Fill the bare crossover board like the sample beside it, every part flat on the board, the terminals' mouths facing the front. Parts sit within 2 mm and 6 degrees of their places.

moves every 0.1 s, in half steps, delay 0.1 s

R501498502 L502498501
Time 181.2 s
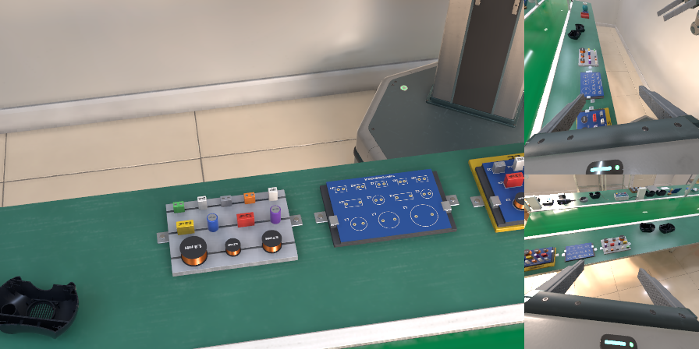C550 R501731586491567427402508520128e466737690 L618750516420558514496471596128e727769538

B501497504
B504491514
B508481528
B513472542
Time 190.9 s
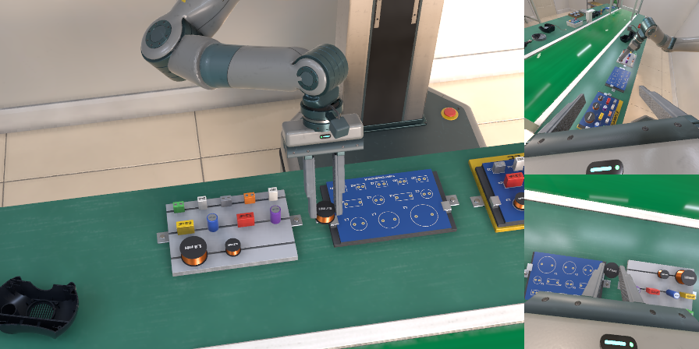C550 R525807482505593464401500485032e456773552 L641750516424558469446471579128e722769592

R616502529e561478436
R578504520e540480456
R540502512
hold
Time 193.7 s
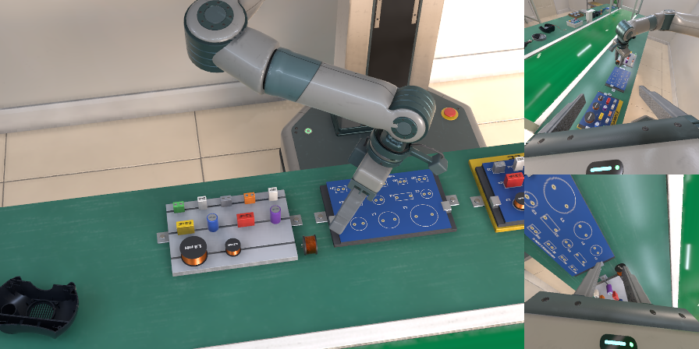C550 R529811481464593495461481410050e477737522 L642750516424558469446471579128e722769592

R475508490519462524500e538478481
R474508488519462524500e540472481
R472508489519462524500
R472508489517462524500
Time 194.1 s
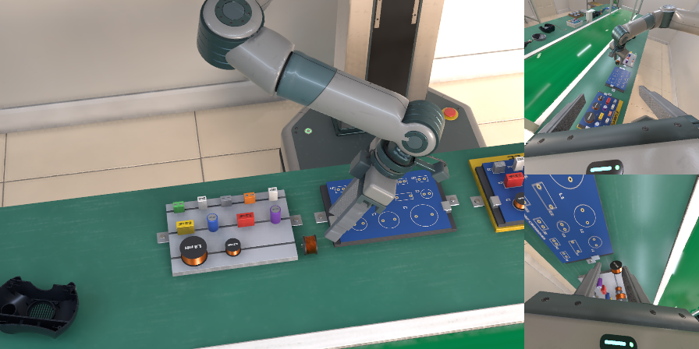C550 R525813479454589496481486403050e483732519 L642750516424558469446471579128e722769592

R474510488517464524500
R478508489516468521500
R483506492513474517500
R488502495
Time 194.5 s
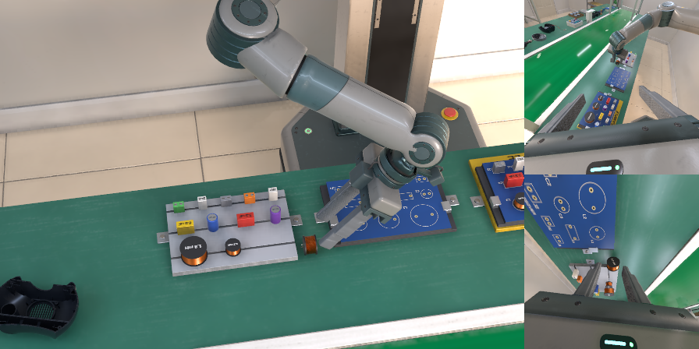C550 R521814477443582494503495400050e488730517 L642750516424558469446471579128e722769592

hold
hold
hold
hold
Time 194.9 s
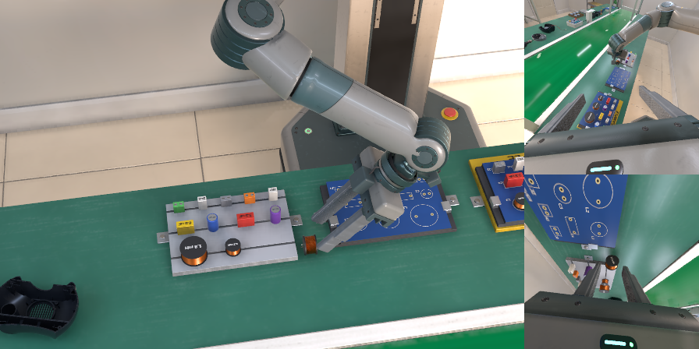C550 R519815476439579492512500401050e489730517 L642750516424558469446471579128e722769592

hold
hold
R499500502
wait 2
R492512502
R488524501
R484536500
R483538498
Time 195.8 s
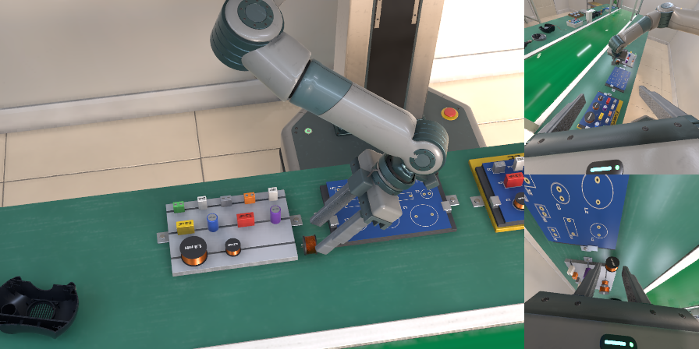C550 R518818476439579492512500401050e489731517 L642750516424558469446471579128e722769592

R485532498
R487524499
R492514500
hold
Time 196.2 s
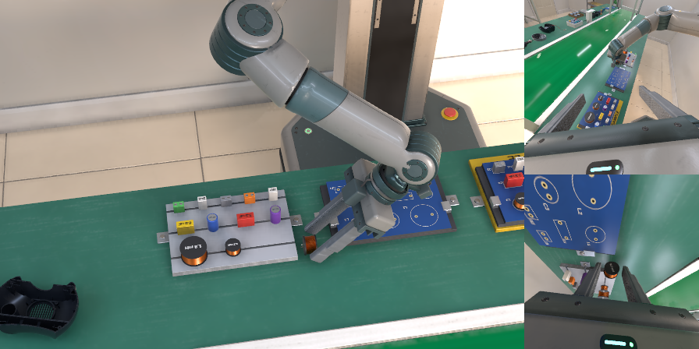C550 R516823476439579492512500401050e489734518 L642750516424558469446471579128e722769592

R499502502
hold
R501498502500500500460
R499498502500500500460
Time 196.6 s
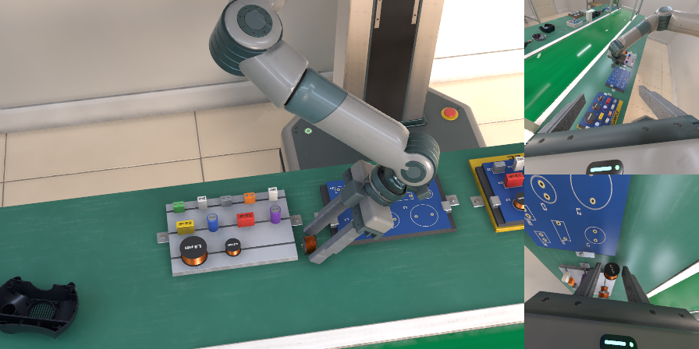C550 R516824476439579492512500401047e489735518 L642750516424558469446471579128e722769592

R498498501500500500466
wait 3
R501494502
R501486502
R499474502
R499462502
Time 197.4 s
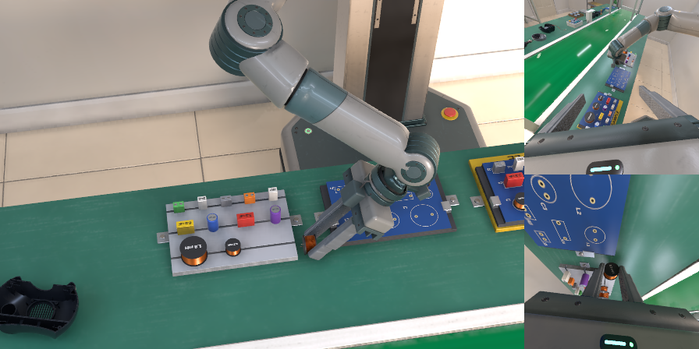C550 R516823476439579492512500401033e489735518 L642750516424558469446471579128e722769592

R499458502501500496500
R501462502500502485500
R505468505499504473500
R512472505496508464500
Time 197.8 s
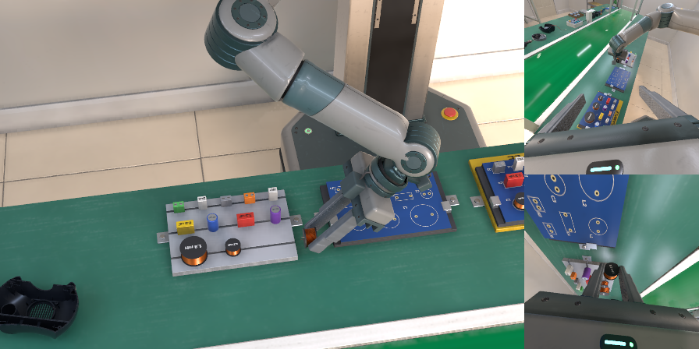C550 R516817476441580493512500401033e486731518 L642750516424558469446471579128e722769592

R519476509496510455500
R528480511497510451500
R535486515497510449500
R542490518497510449500
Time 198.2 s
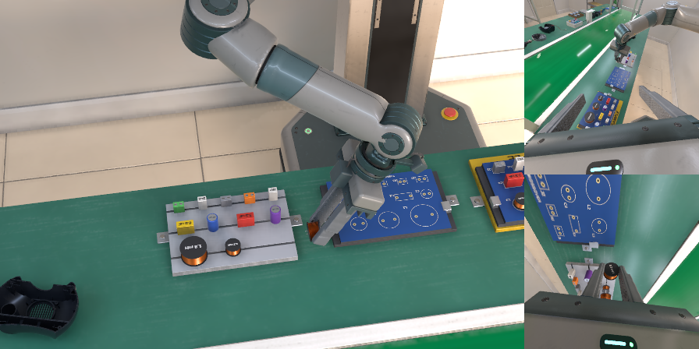C550 R519814477460591493507496400033e475729522 L642750516424558469446471579128e722769592

R549494520497510449500
R553494521497510449500
R555496520497508449500
R558496522497510449500
